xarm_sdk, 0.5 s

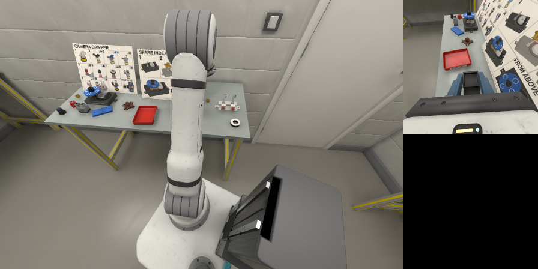R 404 -444 179, 76 19 -62, 29 -96 6, 37. Base. Head -62 52. Camera -41 83 632, 29 -54 -79, -88 -47 0
arm.set_servo_cartesian([403.9, -444.3, 178.9, 174.9, -51.4, 20.9])
arm.set_gripper_position(282)
base.move(0.0, 0.0, 0.0)
head.move(-62.1, 51.9)

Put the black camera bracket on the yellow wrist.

arm.set_servo_cartesian([407.9, -415.1, 169.9, 178.1, -51.8, 21.1])
arm.set_gripper_position(0)
